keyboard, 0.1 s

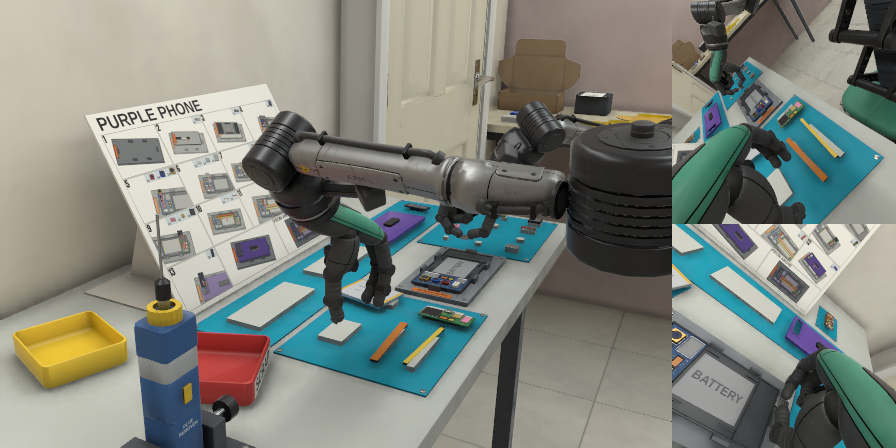R 217 378 1066, 1 100 0, -86 1 50, 1, tips 18 34 106, 18 56 109, 6 44 68, -10 41 61, -21 40 55. L 26 338 728, 0 100 0, -66 0 -75, 49, tips 15 -15 124, 23 -79 125, 6 -79 125, -10 -40 66, -22 -39 60. Base. Camera 1263, 0 31 95, 100 -1 0

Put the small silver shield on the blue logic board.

R> a4 f1 s20 x1
